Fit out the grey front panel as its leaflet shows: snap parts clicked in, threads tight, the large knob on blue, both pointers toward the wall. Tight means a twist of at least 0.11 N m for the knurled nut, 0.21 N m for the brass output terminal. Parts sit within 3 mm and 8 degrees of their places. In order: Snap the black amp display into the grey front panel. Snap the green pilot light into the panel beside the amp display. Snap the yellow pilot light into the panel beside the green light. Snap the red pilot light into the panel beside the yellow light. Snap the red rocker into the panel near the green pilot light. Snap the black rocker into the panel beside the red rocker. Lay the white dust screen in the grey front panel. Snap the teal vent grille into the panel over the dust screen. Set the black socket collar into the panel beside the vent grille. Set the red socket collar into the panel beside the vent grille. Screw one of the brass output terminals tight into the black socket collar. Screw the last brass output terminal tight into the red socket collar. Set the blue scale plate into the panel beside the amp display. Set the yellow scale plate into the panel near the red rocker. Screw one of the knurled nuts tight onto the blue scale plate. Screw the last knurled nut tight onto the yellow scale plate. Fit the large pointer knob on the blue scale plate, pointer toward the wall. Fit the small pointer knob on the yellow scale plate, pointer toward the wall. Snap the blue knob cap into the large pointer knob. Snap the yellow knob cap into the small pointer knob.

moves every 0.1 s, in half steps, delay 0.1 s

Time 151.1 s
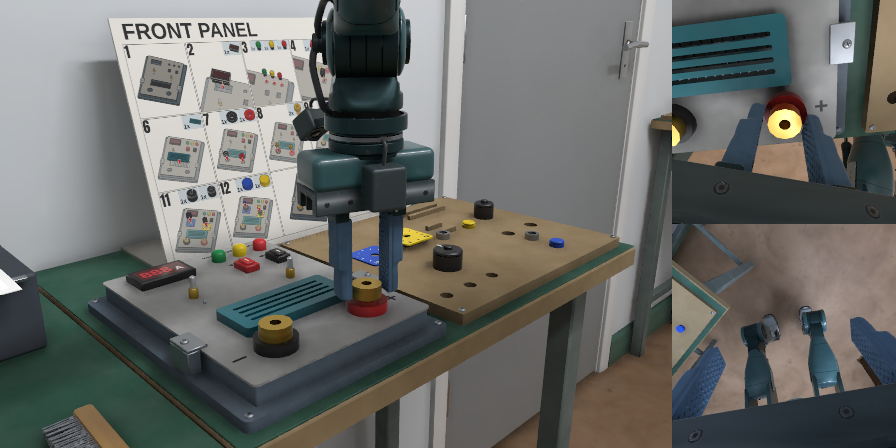C517 R628502460500600500599500514110e701456447 L502559385501600500585500552034e504457326

L500500500500394500500e500504498
L500500500500392500500
L500500500500392500500
L500500500498392500500
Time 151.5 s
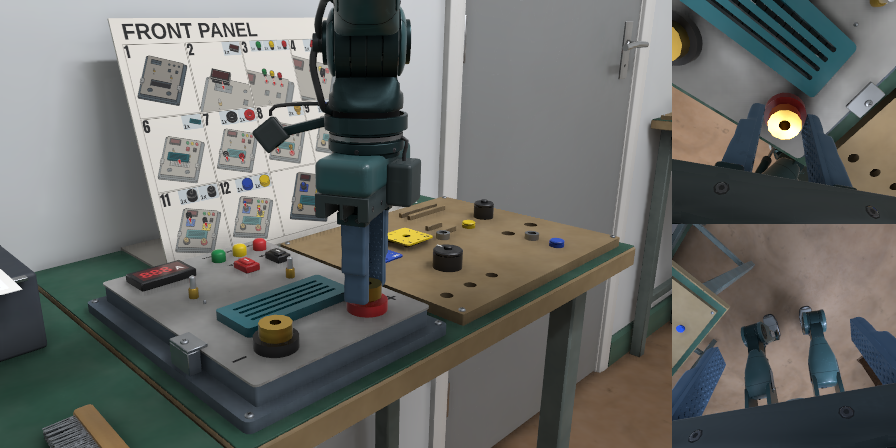C517 R628502460500600500599500514110e701456447 L502559385500600500521500598034e504457326

L500500500498390500500e498506498
L500500500500392500500
L500500500500392500500
L502500500500390500500
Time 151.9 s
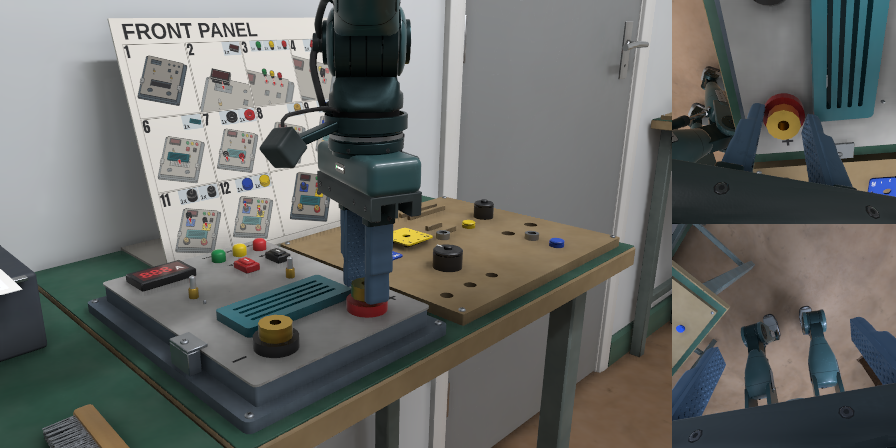C517 R628502460500600500599500514110e701456447 L502559385500600499442501581034e504457326

L500500502500390500500e500504498
L500500500500392500500
L500500500500392500500
L500500500500390500500
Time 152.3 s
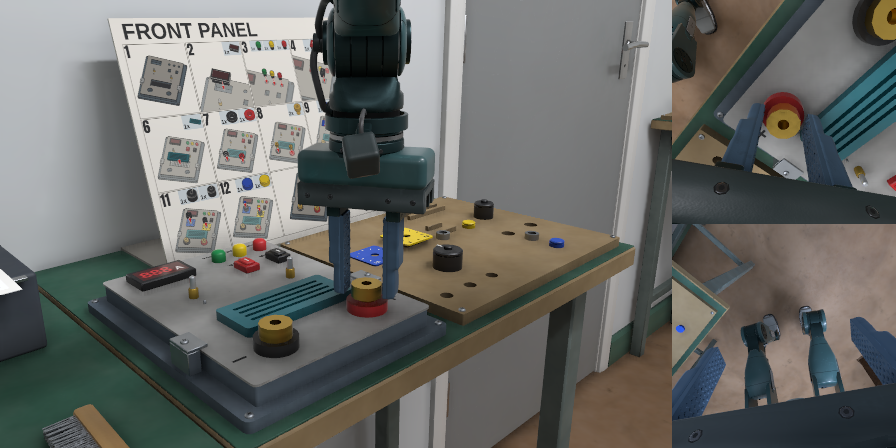C517 R628502460500600500599500514110e701456447 L502559385500600499401500512034e504458326

L500500500500390500500e500506496
L500500500500392500500
L500500500500392500500
L500500500500392500500
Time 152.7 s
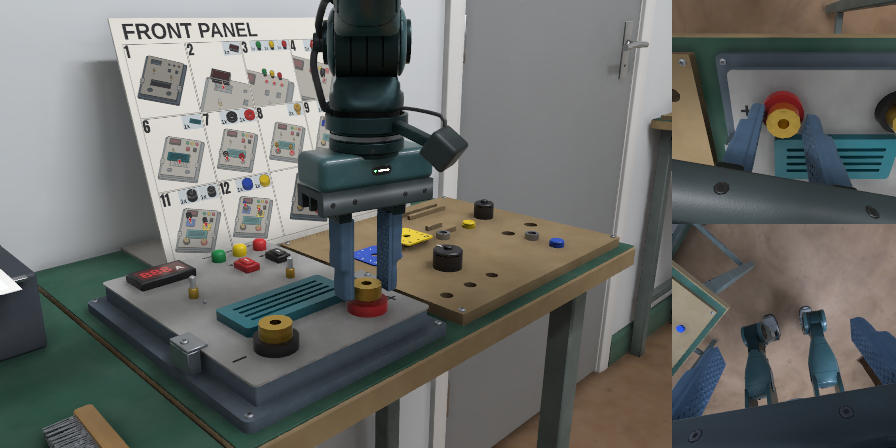C517 R628502460500600500599500514110e701456447 L502559385500600499424500435034e504458325

L500500500500390500500e500504498
L500500500500390500500
L500500500500392500500
L500500500500392500500
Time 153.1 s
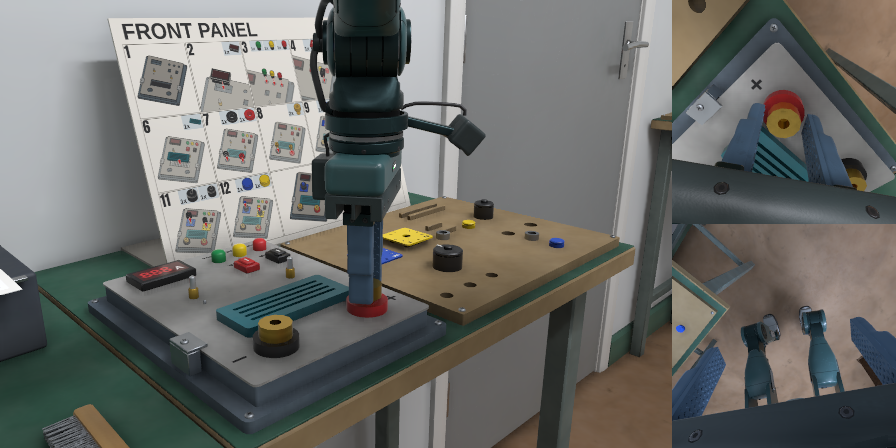C517 R628502460500600500599500514110e701456447 L502559385500600499497499400034e504458325

L500500500500392500500e500506498
L500500500500392500500
L500500500500400500500
L500500500500418500500
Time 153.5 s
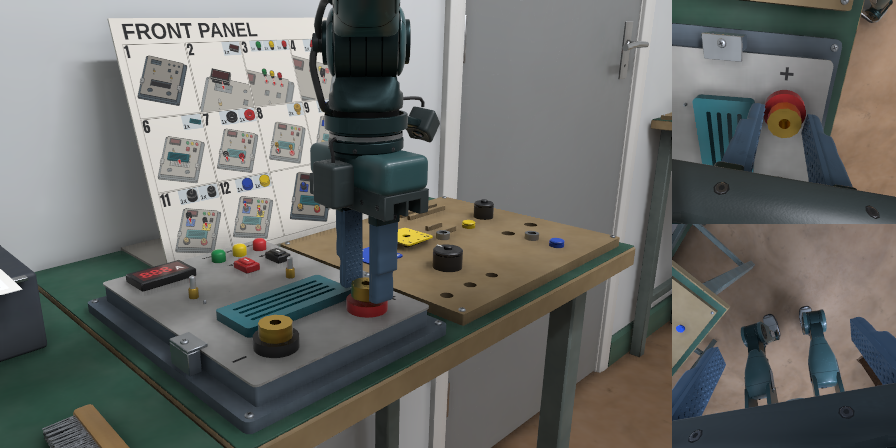C517 R628502460500600500599500514110e701456447 L502559385501600499570499428034e504459325

L500500500500444500500
L500500500500474500500
hold
hold
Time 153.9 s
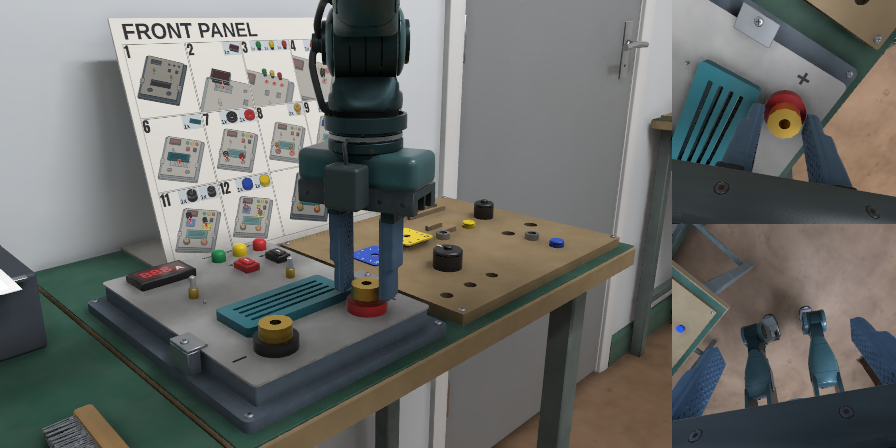C517 R628502460500600500599500514110e701456447 L502559385501600499586499449034e504459325

L500500500500502500466
hold
hold
hold
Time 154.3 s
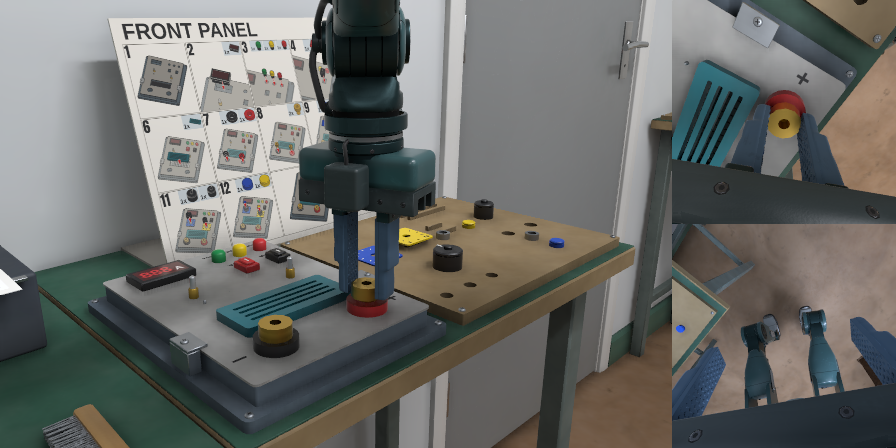C517 R628502460500600500599500514110e701456447 L502559385501600499586499448026e504459325

hold
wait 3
L500500500500528502500
L500500500500560500500e500504496
L500500500502584500500
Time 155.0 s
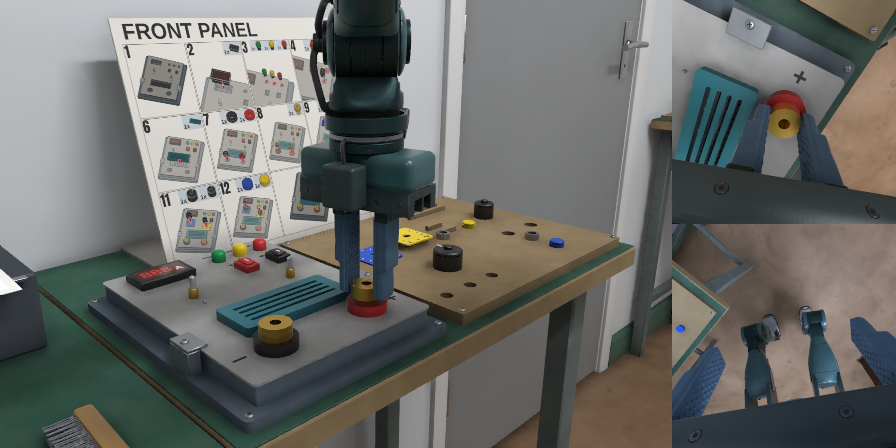C517 R628502460500600500599500514110e701456447 L502559385501600499572499431025e504459325

L500500500502600500500
L500500500500608500500
L500500500500608500500
L500500500500608500500e500502498
